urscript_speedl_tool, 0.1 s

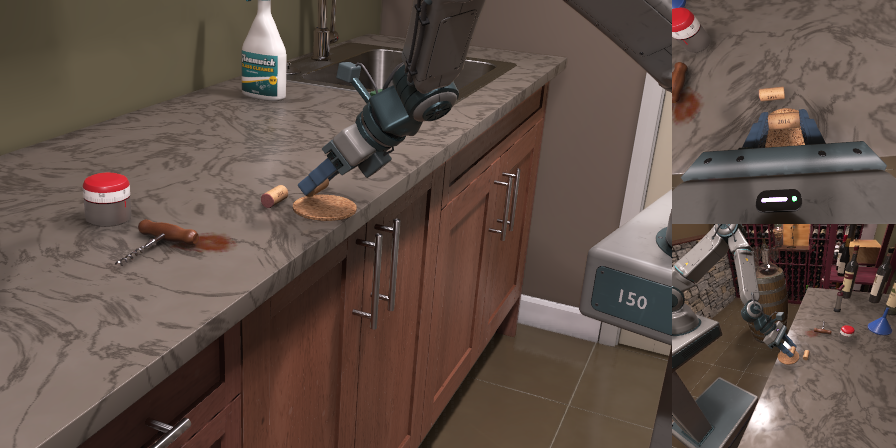R -13 409 1157, -62 71 33, 47 0 88, 43. Camera 452, 1 38 92, 100 -4 0

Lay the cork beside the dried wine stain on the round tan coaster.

speedl(in_tool([-0.033, 0.002, 0.032, 0.00, 0.00, 0.00]), a=5)
rq_move(179)
